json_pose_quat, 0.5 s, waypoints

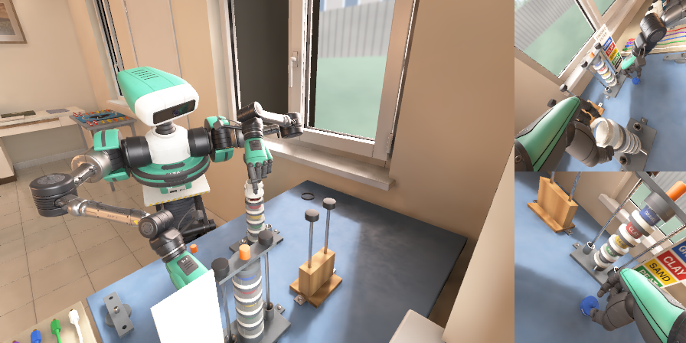R 676 -11 47, 0 0 -100, 87 50 0, 12, tips 15 28 125, 15 66 125, 6 43 74, -10 40 66, -21 39 59. L 487 204 227, 0 -2 -100, -98 20 0, 35, tips 15 -13 124, 15 -80 125, 6 -45 63, -10 -43 56, -22 -41 51. Base. Camera 1146 -37 583, -85 33 -41, 38 92 -5
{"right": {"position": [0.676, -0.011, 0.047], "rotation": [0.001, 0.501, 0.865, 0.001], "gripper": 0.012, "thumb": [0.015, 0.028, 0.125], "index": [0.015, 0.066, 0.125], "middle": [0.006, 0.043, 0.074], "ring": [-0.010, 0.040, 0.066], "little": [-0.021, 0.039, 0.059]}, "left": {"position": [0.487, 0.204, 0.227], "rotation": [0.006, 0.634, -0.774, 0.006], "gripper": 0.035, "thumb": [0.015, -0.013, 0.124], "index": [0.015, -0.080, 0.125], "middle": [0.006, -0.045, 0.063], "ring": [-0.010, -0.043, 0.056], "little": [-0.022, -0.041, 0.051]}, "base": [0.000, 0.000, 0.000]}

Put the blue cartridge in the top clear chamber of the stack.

{"right": {"position": [0.676, -0.011, 0.033], "rotation": [0.002, 0.496, 0.868, 0.001], "gripper": 0.001, "thumb": [0.015, 0.035, 0.125], "index": [0.015, 0.060, 0.125], "middle": [0.006, 0.044, 0.073]}, "left": {"position": [0.488, 0.204, 0.207], "rotation": [0.006, 0.634, -0.774, 0.007], "gripper": 0.020, "thumb": [0.016, -0.023, 0.123], "index": [0.016, -0.069, 0.124], "ring": [-0.010, -0.043, 0.055], "little": [-0.021, -0.041, 0.051]}}
